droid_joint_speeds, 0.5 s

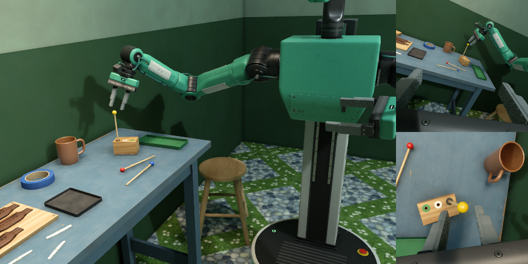R joints -36 63 69 103 -115 99 -39, 353 -763 211, 35 -21 -91, 30 -90 33, 36. L joints 48 22 -17 93 -64 82 -35, 598 87 334, -16 -98 -7, -97 14 21, 110. Torso joints 591. Camera 1425 141 583, -84 -42 -34, -44 90 -4

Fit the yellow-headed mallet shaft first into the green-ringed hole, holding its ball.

[0.00, -0.02, -0.13, -0.05, -0.04, -0.14, -0.01, 0.67, 0.00, 0.00, 0.00, 0.00, 0.00, 0.00, 0.00, 0.00, 0.000]
